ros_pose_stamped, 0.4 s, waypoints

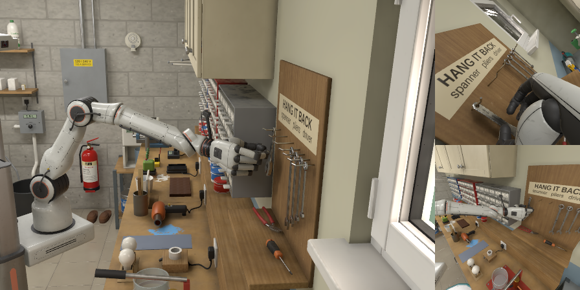R 401 -800 236, 71 -71 -6, -71 -71 -1, 12, tips 24 43 154, 25 90 157, 9 62 105, -14 57 94, -31 56 85. Camera -761 -1529 651, 75 61 -28, 64 -77 2
pose: {position: {x: 0.4011, y: -0.8000, z: 0.2364}, orientation: {x: 0.671, y: -0.281, z: 0.635, w: 0.260}}
gripper: {position: 0.0119}
thumb: {thumb_x: 0.0244, thumb_y: 0.0428, thumb_z: 0.1544}
index: {index_x: 0.0249, index_y: 0.0904, index_z: 0.1570}
middle: {middle_x: 0.0091, middle_y: 0.0615, middle_z: 0.1049}
ring: {ring_x: -0.0143, ring_y: 0.0571, ring_z: 0.0939}
little: {little_x: -0.0306, little_y: 0.0556, little_z: 0.0850}

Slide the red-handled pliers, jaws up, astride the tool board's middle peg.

pose: {position: {x: 0.3465, y: -0.7461, z: 0.2369}, orientation: {x: 0.671, y: -0.281, z: 0.635, w: 0.260}}
thumb: {thumb_x: 0.0245, thumb_y: 0.0428, thumb_z: 0.1544}
index: {index_x: 0.0249, index_y: 0.0903, index_z: 0.1569}
middle: {middle_x: 0.0091, middle_y: 0.0619, middle_z: 0.1048}
ring: {ring_x: -0.0139, ring_y: 0.0572, ring_z: 0.0933}
little: {little_x: -0.0302, little_y: 0.0550, little_z: 0.0851}
